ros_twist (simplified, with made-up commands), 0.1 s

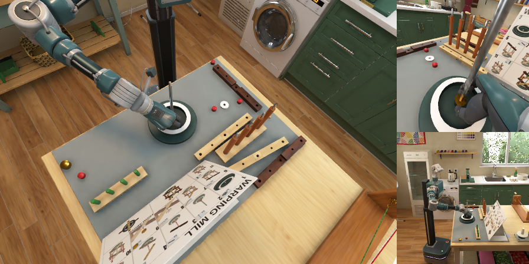R 527 -170 53, -24 31 -92, 84 54 -4, 24, tips 15 28 124, 24 67 125, 6 66 125, -10 43 56, -22 42 51. Base. Camera 882 -275 726, -35 24 -91, 40 91 9

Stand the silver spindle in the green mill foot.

twist: {linear: {x: 0.000, y: 0.000, z: 0.000}, angular: {x: 0.02, y: -0.02, z: -1.06}}
gripper: {position: 0.009}
thumb: {thumb_x: 0.000, thumb_y: 0.000, thumb_z: 0.000}
index: {index_x: 0.000, index_y: 0.000, index_z: 0.000}
middle: {middle_x: 0.000, middle_y: 0.000, middle_z: 0.000}
ring: {ring_x: 0.000, ring_y: 0.000, ring_z: 0.000}
little: {little_x: 0.000, little_y: 0.000, little_z: 0.000}
cmd_vel: {linear: {x: 0.000, y: 0.000}, angular: {z: 0.00}}
